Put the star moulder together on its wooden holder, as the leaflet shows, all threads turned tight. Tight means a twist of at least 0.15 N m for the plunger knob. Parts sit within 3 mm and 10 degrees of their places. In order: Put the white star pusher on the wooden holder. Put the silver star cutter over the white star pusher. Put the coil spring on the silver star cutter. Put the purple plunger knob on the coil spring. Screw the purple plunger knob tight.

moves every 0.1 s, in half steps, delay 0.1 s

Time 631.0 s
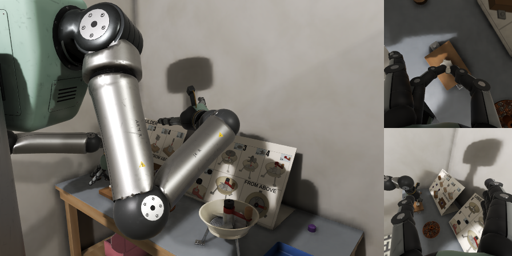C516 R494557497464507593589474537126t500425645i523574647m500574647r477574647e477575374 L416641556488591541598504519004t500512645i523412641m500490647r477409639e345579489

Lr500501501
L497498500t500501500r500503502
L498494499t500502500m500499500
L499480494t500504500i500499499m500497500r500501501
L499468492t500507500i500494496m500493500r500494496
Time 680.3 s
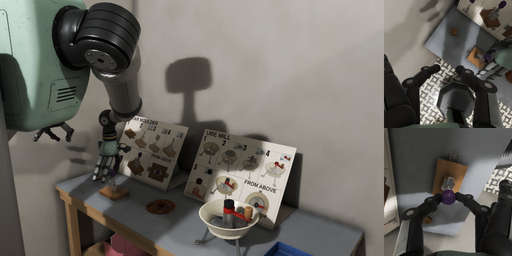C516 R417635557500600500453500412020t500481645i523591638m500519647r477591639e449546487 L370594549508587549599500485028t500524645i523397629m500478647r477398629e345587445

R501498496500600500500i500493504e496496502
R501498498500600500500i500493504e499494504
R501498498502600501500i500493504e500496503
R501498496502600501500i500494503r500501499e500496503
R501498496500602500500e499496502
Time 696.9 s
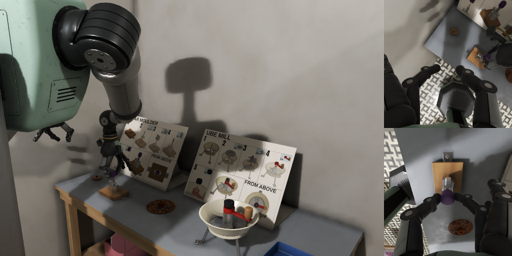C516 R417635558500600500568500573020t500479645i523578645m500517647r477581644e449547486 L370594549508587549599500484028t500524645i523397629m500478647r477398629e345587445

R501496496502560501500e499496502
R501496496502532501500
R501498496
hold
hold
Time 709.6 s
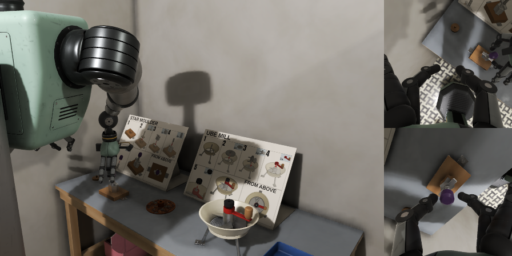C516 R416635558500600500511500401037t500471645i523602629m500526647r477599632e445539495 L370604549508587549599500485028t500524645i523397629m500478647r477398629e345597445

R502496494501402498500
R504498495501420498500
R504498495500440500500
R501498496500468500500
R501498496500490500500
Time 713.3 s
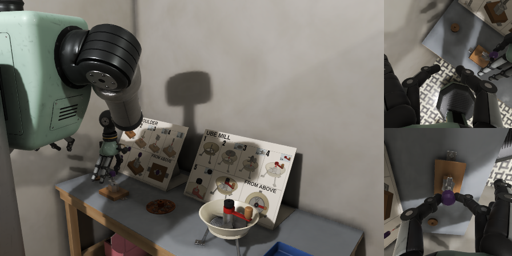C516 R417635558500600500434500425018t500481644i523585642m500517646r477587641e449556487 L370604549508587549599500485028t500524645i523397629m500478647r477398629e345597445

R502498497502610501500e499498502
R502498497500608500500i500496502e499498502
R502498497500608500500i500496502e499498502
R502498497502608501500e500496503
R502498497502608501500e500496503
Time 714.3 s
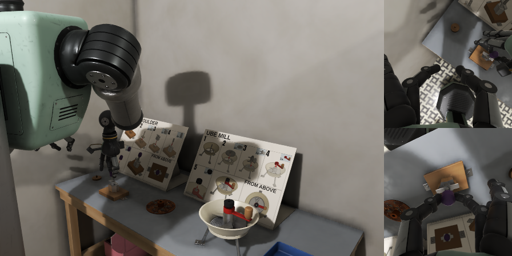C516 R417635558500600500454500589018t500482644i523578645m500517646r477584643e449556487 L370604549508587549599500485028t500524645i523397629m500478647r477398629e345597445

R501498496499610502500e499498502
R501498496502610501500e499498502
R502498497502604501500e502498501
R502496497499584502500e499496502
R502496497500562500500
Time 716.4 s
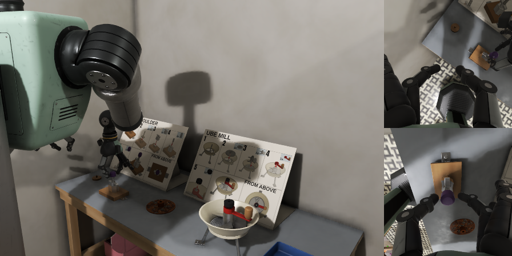C516 R417635558500600500564500576039t500471645i523592637m500528646r477592638e449556487 L370604549508587549599500485028t500524645i523397629m500478647r477398629e345597445

Rr500506495
Ri500506495r500504496
Rr500504496e500478513
R500498497e502464521
Re499462522
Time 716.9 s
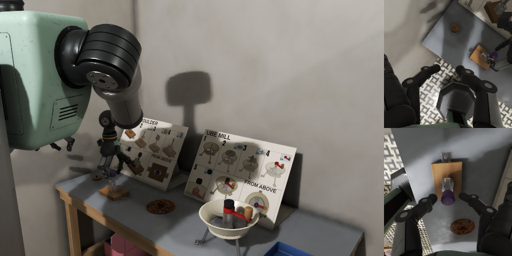C516 R417635558500600500564500576040t500470645i523602630m500528646r477602630e449553489 L370604549508587549599500485028t500524645i523397629m500478647r477398629e345597445

R501500496e496464519
Re492464517
Re489466514
Re488468513
R502498494e484470511
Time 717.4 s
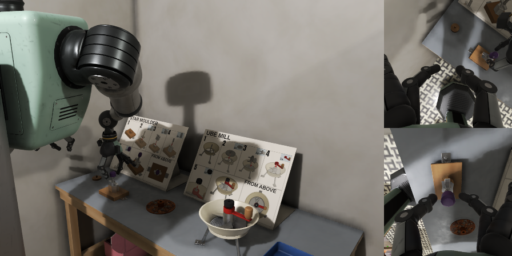C516 R417635558500600500565500576040t500470645i523602629m500528646r477602629e448546492 L370604549508587549599500485028t500524645i523397629m500478647r477398629e345597445

R502490494500498500500e491476508
R501474496e502484507
R502462494502498501500e520498503
R503460492505496504500
R506458495512492507500e568516496
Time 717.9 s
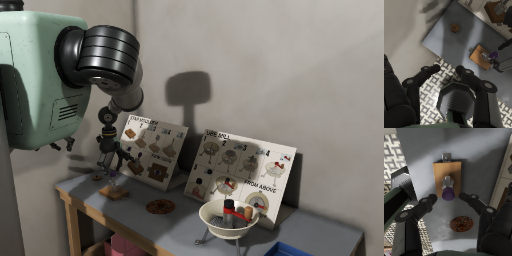C516 R417630558500600501564499577040t500470645i523602629m500528646r477603629e449542494 L370604549508587549599500485028t500524645i523397629m500478647r477398629e345597445

R506464485516488509500e592506497
R508470473514484511500e596502492
R508470466516482515500e600512480
R510464467521480518500e607512470
R511460466523478520500e606512462
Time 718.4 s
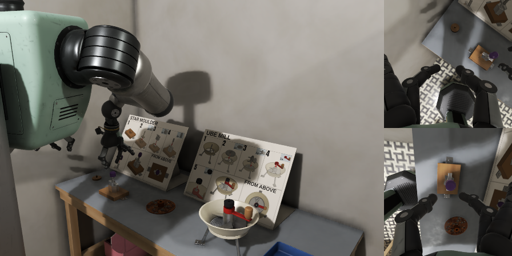C516 R418621554488598516553492584040t500470645i523602629m500528646r477603629e473546491 L370604549508587549599500484028t500524645i523397629m500478647r477398629e345597445

R509458464520478520500
R508460469515484516500
R508464476510488513500
R502478487507492508500
R499492494
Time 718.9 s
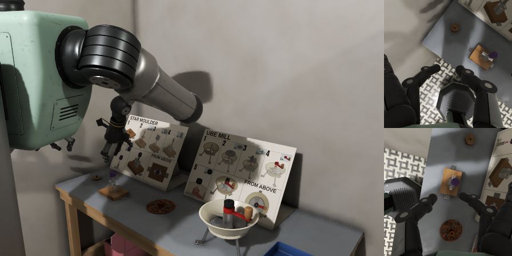C516 R420610547472592528541485590040t500470645i523602629m500528646r477603629e495549481 L370604549508587549599500485028t500524645i523397629m500478647r477398629e345597445

hold
hold
R501498498
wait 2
R500500500
hold
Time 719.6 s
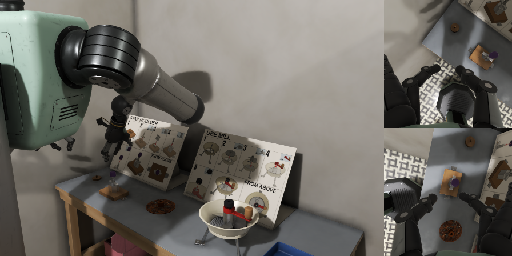C516 R420610547471591528541485590040t500470645i523602629m500528646r477603629e497549480 L370604549508587549599500485028t500524645i523397629m500478647r477398629e345597445

hold
hold
hold
hold
hold
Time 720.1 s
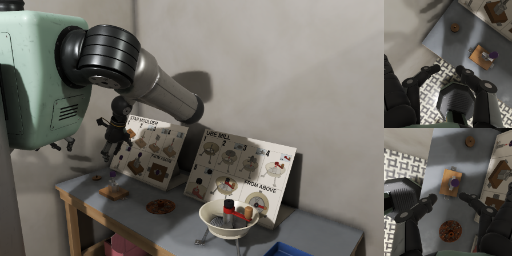C516 R420610547471591528541485590040t500470645i523602629m500528646r477603629e496549481 L370604549508587549599500485028t500524645i523397629m500478647r477398629e345597445

hold
hold
hold
hold
hold
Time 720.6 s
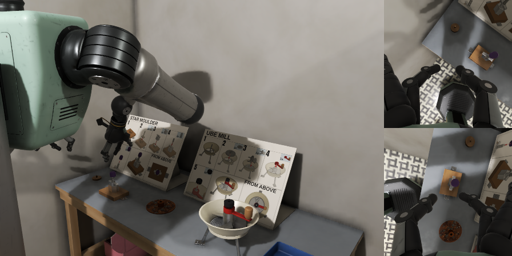C516 R420610547471591528541485590040t500470645i523602629m500528646r477603629e496549481 L370604549508587549599500485028t500524645i523397629m500478647r477398629e345597445

done
